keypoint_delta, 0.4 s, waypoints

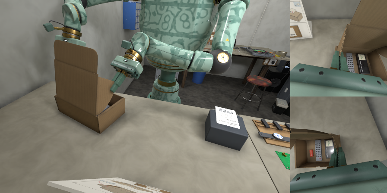R -306 236 559, -19 91 -36, -93 -4 37, 2. L -100 255 452, -47 62 -63, -79 2 61, 2. Base. Camera 414, 3 53 85, 100 -6 0

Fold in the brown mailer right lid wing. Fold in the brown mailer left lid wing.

R531524521467480473478482476 L490535535516466461512468472 B500500501
